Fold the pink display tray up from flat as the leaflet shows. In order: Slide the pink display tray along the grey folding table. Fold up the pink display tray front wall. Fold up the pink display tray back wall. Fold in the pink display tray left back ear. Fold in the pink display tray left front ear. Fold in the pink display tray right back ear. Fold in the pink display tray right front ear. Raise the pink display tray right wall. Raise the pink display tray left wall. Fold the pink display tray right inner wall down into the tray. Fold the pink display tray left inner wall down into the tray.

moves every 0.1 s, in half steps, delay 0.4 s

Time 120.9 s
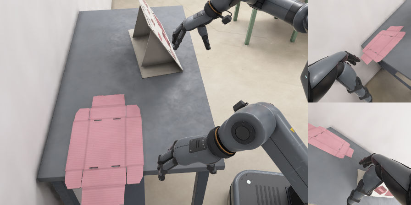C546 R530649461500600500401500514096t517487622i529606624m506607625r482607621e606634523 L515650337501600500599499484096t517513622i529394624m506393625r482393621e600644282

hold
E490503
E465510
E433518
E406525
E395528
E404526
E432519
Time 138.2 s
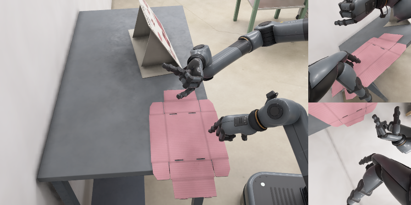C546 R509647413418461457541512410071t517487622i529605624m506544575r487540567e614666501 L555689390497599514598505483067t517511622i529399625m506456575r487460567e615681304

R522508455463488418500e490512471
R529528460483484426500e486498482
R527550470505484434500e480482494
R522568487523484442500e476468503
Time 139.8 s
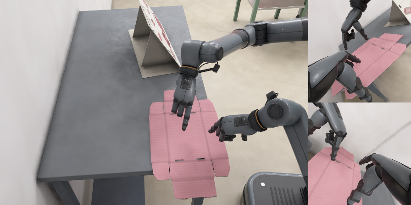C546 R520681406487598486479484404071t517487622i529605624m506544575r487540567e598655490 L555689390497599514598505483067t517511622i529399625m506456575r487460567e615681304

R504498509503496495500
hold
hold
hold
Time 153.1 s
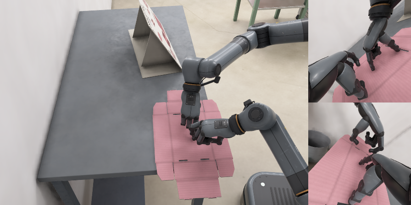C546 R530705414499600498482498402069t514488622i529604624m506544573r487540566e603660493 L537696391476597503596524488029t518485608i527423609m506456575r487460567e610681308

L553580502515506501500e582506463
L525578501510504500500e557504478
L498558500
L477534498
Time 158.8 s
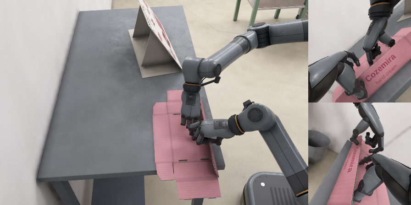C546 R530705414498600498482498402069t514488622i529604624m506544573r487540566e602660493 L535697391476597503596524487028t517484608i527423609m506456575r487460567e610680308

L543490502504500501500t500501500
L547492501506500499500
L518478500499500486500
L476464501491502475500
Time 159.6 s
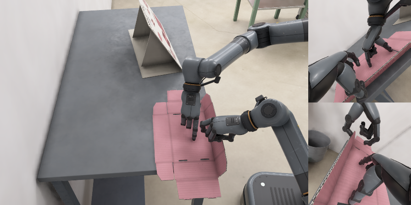C546 R530705414498600498482498402069t514488622i529604624m506544573r487540566e602660493 L544691391482598504597519487029t517485608i527423609m506456575r487460567e612681306

L385536478493530487500e457464519
L391546467491540487500
L394552458490544490500
L404554458490544492500
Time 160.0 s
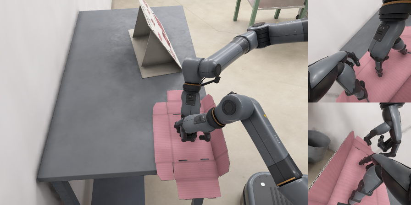C546 R529705414499600498482498402069t514488622i529604624m506544573r487540566e602660493 L522692390498600499597502477029t517485608i527423609m506456575r487460567e598674313

L442548473493528495500
L482538491
L497522496
L498510498
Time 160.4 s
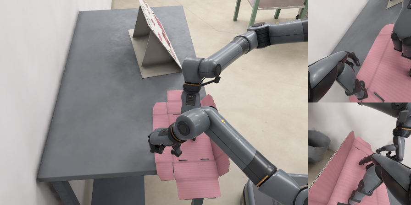C546 R529705414499600498482498402069t514488622i529604624m506544573r487540566e603660493 L500702382507599491586490449029t517485608i527423609m506456575r487460567e588665318

hold
hold
hold
hold
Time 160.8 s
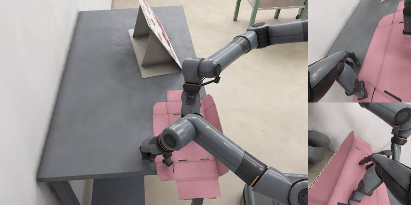C546 R529705414499600498482498402069t514488622i529604624m506544573r487540566e602660493 L496708380507599489581488443029t517485608i527423609m506456575r487460567e585663322

hold
L498506500500502500500
hold
L498506500
L500506500
L506508501
L510506500
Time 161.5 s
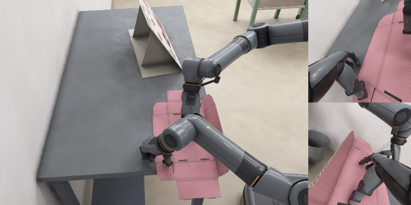C546 R529705414499600498482498402069t514488622i529604624m506544573r487540566e602660493 L496708380506599489581488443029t517485608i527423609m506456575r487460567e585663322

L510506500
L509508502
Li500503500
Li500504500
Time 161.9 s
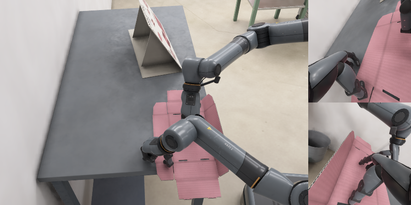C546 R529705414499600498482498402069t514488622i529604624m506544573r487540566e602660493 L497709380506599489581488442029t517485608i527423609m506456575r487460567e586664321

Li500505499
Li500506499
L498502502500500498500i499507499
L503502504500502498500
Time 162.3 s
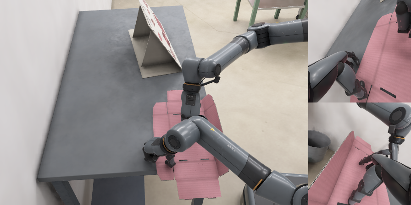C546 R529705414499600498482498402070t514488622i529604624m506544573r487540566e602660493 L498709379506599489582489443031t517485608i527419609m506456575r487460567e587664319

L505502505500504498500i499507499
L505502505
L503500505i499507498
L501498506i499507498
L493498505i499508498
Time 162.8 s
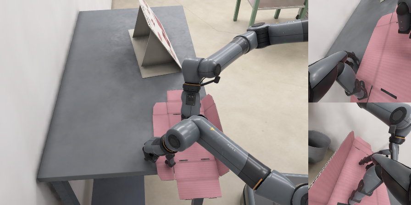C546 R530705414499600498483498402070t514488622i529604624m506544573r487540566e602660493 L498708379506599489582489443030t517485608i527420609m506456575r487460567e587664320

L476500505
L470504502
L478512500i500498500
L494516501i501495501
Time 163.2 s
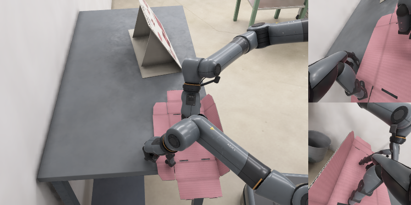C546 R530705414499600498483498402070t514487622i529604624m506544573r487540566e602660493 L498708379506599489581488443029t517485608i527422609m506456575r487460567e587664320

L508512500
L516508499i500497501
L518508500i500498501
L515504501i500498501
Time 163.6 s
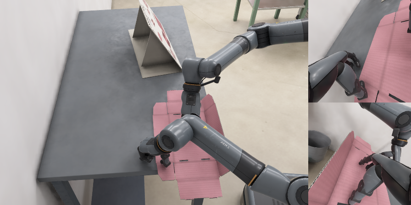C546 R530705414499600498483498402070t514488622i529604624m506544573r487540566e602660493 L494709380507599489581488442027t517485608i526427608m506456575r487460567e585663323

L506496501
L504488501
L505480503500498498500
L509474504502490498500i500503499
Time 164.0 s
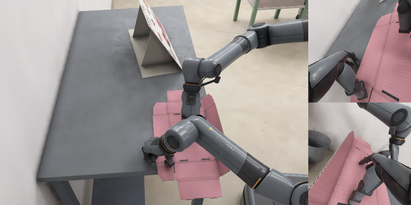C546 R530705414499600498483498402070t514488622i529604624m506544573r487540566e602660493 L497709380506599489581489442029t517485608i527423609m506456575r487460567e587664321

L516470507502482498500
L524470507502476500500i500505499
L530470508504474499500i500507498
L536472509505472497500i499508498
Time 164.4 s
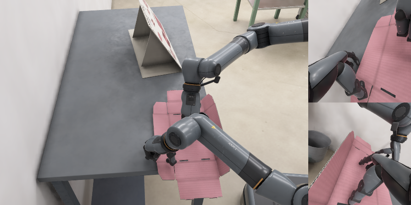C546 R530705414499600498483498402070t514487622i529604624m506544573r487540566e602660493 L499706380507599489582488444031t517485608i527419610m506456575r487460567e587664319

L543476510505470497500i499509497
L545486509504472497500i499510497
L547496509502474498500
L544506506501480496500i499509498
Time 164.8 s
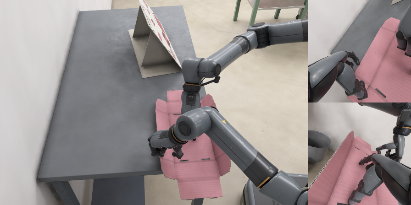C546 R530705414499600498483498401070t515487622i529604624m506544573r487540566e602660493 L504699380509599492591489461031t517485608i527418610m506456575r487460567e588665317

L537516503i499508499
L531520502e515508485
L525522501500500498500i500504501
L515518501i500502501
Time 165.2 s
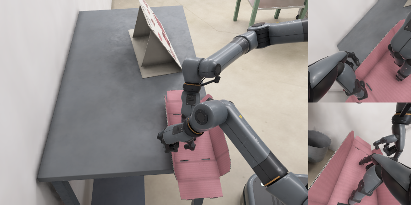C546 R530705414499600498483498402070t514488622i529604624m506544573r487540566e602660493 L514695383510599497598489481029t517485608i527423608m506456575r487460567e592668315

L506514501i500500501
Li500499501
Li500498502
R501526504 Li500497502
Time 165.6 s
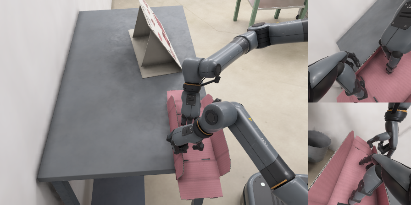C546 R530705414499600498483498402070t514488622i529604624m506544573r487540566e602660493 L520697383511599498598489483026t517485608i526427607m506456575r487460567e595670313

L488504500
R501528504 L473498499i500498501
L456500496498508498500i500499500
L444512495498522498500
